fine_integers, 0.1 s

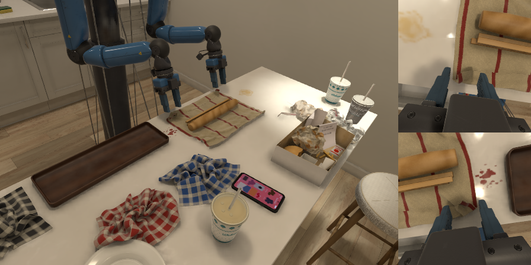R 414 -49 986, 34 0 -94, 0 -100 0, 50. L 404 265 981, 35 0 -94, -1 -100 0, 50. Base. Camera 1043 -650 1560, -49 61 -63, 73 67 9
41449,-4893,98637,-30919,83,-5467,5002,40410,26524,98098,30882,-84,5553,4971,0,0,0

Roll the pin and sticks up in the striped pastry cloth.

41805,-4854,97606,-30892,89,-5666,5002,40562,26656,96966,30836,-81,5738,5271,-3,16,-1
